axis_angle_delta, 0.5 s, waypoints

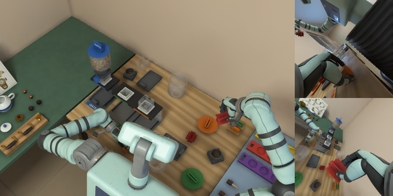R 459 -131 489, -1 0 -100, 52 86 0, 10, tips 14 27 104, 19 49 105, 4 48 105. L 306 261 32, -3 -48 -88, 6 87 -48, 18, tips 14 -19 105, 14 -60 105, 5 -38 53. Base. Camera -240 -276 1478, 48 35 -80, 58 -81 -1

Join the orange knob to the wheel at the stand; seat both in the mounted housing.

right position: 0.0 0.0 0.0; rotation: 0.96 -0.28 0.01 0.1; gripper: 0.0; thumb: 0.1 1.7 -0.6; index: -0.2 -1.3 -0.6; middle: 0.0 -1.0 -0.5
left position: 0.1 -0.1 -0.1; rotation: 0.99 0.08 0.07 0.3; gripper: 0.2; thumb: 0.2 -2.0 -0.5; index: 0.2 2.0 -0.7; middle: 0.0 0.0 0.0
base: 0.0 0.0 0.0
